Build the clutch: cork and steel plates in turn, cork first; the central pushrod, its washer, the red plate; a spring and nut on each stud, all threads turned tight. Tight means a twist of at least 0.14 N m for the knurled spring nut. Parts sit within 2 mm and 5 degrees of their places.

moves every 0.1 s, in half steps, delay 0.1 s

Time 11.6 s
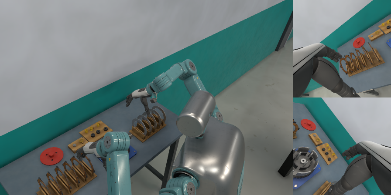C539 R505717497500600500410500545096t515488623i521606624m504606625e567685546 L466712405500600500590500455096t515512623i521394624m504394625e503708339

hold
B502504496
B508513486
B516525472
B523537460
B528545452
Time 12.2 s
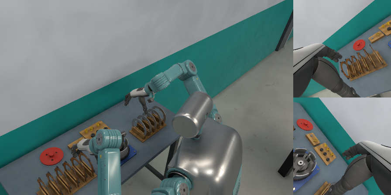C539 R502717498500600500413500550096t515488623i521606624m504606625e566685544 L457711409500600500587500450096t515512623i521394624m504394625e493708340

B531548448
B531547447
B529544451
B524537459
B517527470
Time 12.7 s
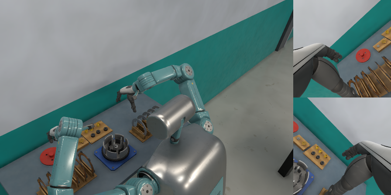C539 R489717503500600500425500566096t515488623i521606624m504606625e562685535 L428712424501600500575499434096t515512623i521394624m504394625e450708349

B509515483
hold
hold
hold
hold
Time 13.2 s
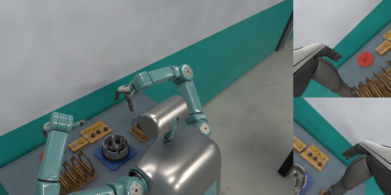C539 R487717504500600500427500569096t515488623i521606624m504606625e560685533 L422712428500600500572500431096t515512623i521394624m504394625e438708354

hold
hold
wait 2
R500502500 L500502500
Re502496501 Le502496496
hold
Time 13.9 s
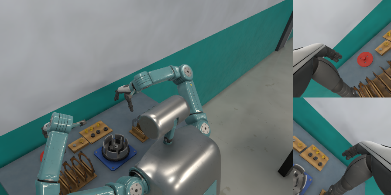C539 R487717504500600500427500569096t515488623i521606624m504606625e560685533 L422712428501600500573500431096t515512623i521394624m504394625e438708354

R500500500e502490501 L500500500e503490493
Re502490501 Le506488492
Re504486500 Le507486490
Re504486500 Le507488490
Re504482500 L497502501e507484488
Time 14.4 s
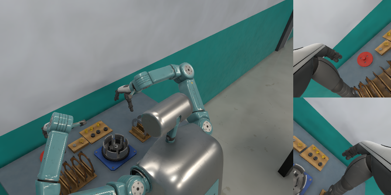C539 R487717504500600500427500569096t515488623i521606624m504606625e561682533 L422712428500600500573500431096t515512623i521394624m504394625e439706352

R500502500e504482500 L500502500e508482486
Re504480500 Le509478484
Re504480500 Le509476484
Re505476498 L500502500e511474485
Re503476497 Le511474485
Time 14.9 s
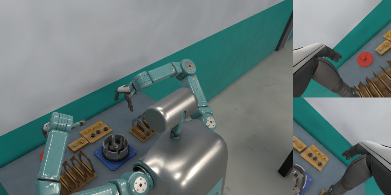C539 R487717504500600500427500569096t515488623i521606624m504606625e562677533 L422712428501600500573500431096t515512623i521394624m504394625e441700348

Re503476499 Le511474485
Re503474499 Le511470485
Re503474497 Le511468485
Re503476497 Le510470487
Re501480498 Le509474489
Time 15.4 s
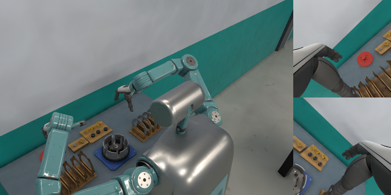C539 R487718504500600500427500569096t515488623i521606624m504606625e563670532 L422712428501600500573499431096t515512623i521394624m504394625e444692344

Re501480498 Le507474490
Re501478498 Le508470491
Re501476498 Le508468491
Re499476497 Le508466491
Re500474496 Le508464491
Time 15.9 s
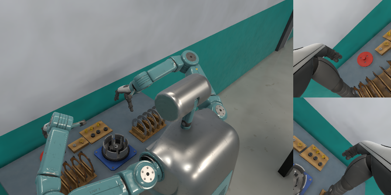C539 R487718504500600500427500569096t515488623i521606624m504606625e563664532 L422712428501600500573499431096t515512623i521394624m504394625e446685341

Re499476497 Le508468492
R500500500e499478497 Le505468493
Re499476497 Le507464494
Re497476497 Le507462494
Re497476497 L500500500e504462495
